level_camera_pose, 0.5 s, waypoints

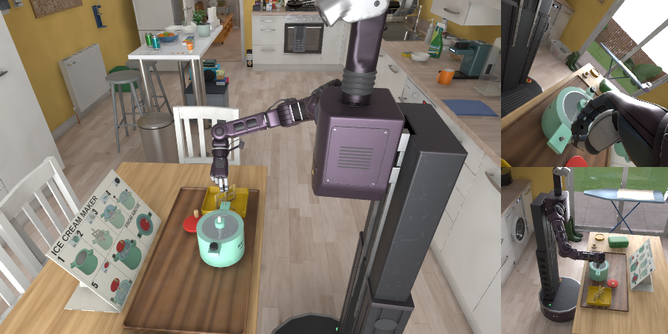R -111 735 959, 0 100 -2, -2 -2 -100, 20, tips 13 21 104, 20 55 105, 5 53 105, -9 36 47, -18 35 43. Base. Camera 956, -1 56 83, 100 2 0
R472684490500600498498498400020t500500500i500500500m500500500r500500500l500500500 B500500500

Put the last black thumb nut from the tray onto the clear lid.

R471692490500600500517500401005t500511497i499496499m500495498r500501500
